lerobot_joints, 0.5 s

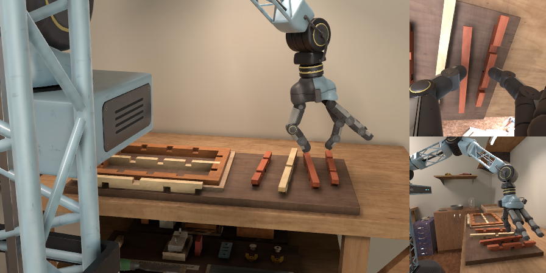R joints 1 66 -32 74 31 43 37, 840 -309 933, 4 -15 -99, 27 -95 16, 36, tips 0 -31 176, 30 125 157, 0 28 178, -30 122 159. Torso joints 667. Base. Camera -465 -375 1308, 93 26 -27, 28 -96 1
{"j1.pos": 1.3, "j2.pos": 66.4, "j3.pos": -31.9, "j4.pos": 73.6, "j5.pos": 31.5, "j6.pos": 43.4, "j7.pos": 37.2, "grip.pos": 24, "thumb_x.pos": 0.0, "thumb_y.pos": -31.1, "thumb_z.pos": 175.9, "index_x.pos": 30.3, "index_y.pos": 124.9, "index_z.pos": 156.9, "middle_x.pos": 0.0, "middle_y.pos": 28.4, "middle_z.pos": 178.0, "ring_x.pos": -30.3, "ring_y.pos": 122.3, "ring_z.pos": 159.1, "t1.pos": 666.7, "forward.pos": 0.0, "left.pos": 0.0, "turn_left.pos": 0.0}

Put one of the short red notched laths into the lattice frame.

{"j1.pos": 3.3, "j2.pos": 70.7, "j3.pos": -34.2, "j4.pos": 67.0, "j5.pos": 32.6, "j6.pos": 46.7, "j7.pos": 45.2, "grip.pos": 24, "thumb_x.pos": 0.0, "thumb_y.pos": -30.9, "thumb_z.pos": 175.4, "index_x.pos": 30.3, "index_y.pos": 124.2, "index_z.pos": 156.7, "middle_x.pos": 0.0, "middle_y.pos": 28.7, "middle_z.pos": 178.1, "ring_x.pos": -30.3, "ring_y.pos": 126.1, "ring_z.pos": 156.2, "t1.pos": 666.8, "forward.pos": 0.2, "left.pos": 0.0, "turn_left.pos": 0.0}
